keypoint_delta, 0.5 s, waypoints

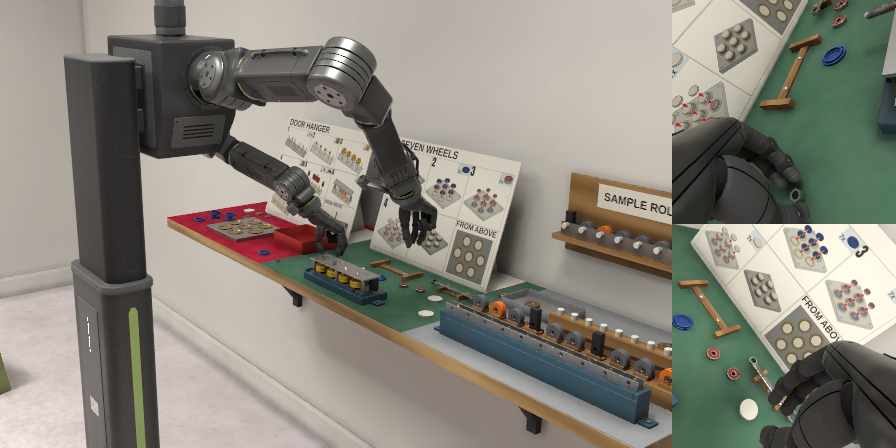R 163 489 1648, 0 100 0, 60 0 80, 16, tips 12 25 104, 20 54 105, 5 54 106, -8 33 55, -18 33 50. L -11 621 1965, 0 100 0, -100 0 4, 17, tips 13 -24 105, 20 -52 105, 6 -55 105, -8 -34 55, -18 -33 50. Base. Camera 640, 0 27 96, 100 -1 0

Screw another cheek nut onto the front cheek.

R500500500497500496502500503t500500500i500500500m500500500r500500500l500500500 L500508501518501499484500501t500490500i500510500m500510500r500500500l500500499 B500500500
